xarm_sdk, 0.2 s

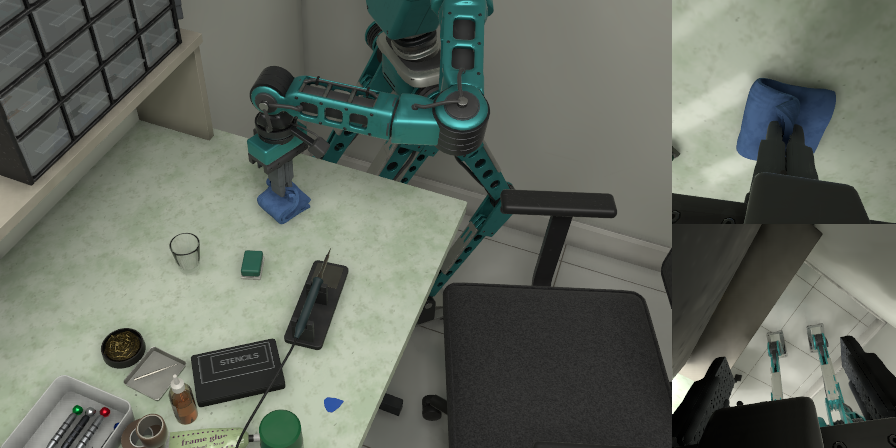R 519 3 1032, 0 0 -100, 0 -100 0, 94. L 420 322 811, -1 0 -100, -91 -41 1, 6. Camera 666 1241 1710, -24 -64 -73, -93 36 -1
right.set_servo_cartesian([518.9, 3.4, 1032.3, -180.0, 0.0, 0.1])
right.set_gripper_position(850)
left.set_servo_cartesian([420.2, 321.7, 811.2, 179.6, 0.0, -65.9])
left.set_gripper_position(51)

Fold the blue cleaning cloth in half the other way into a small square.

right.set_servo_cartesian([519.0, 3.3, 1032.0, -179.9, 0.0, 0.1])
left.set_servo_cartesian([419.8, 320.7, 809.9, 179.9, 0.0, -65.9])
left.set_gripper_position(4)
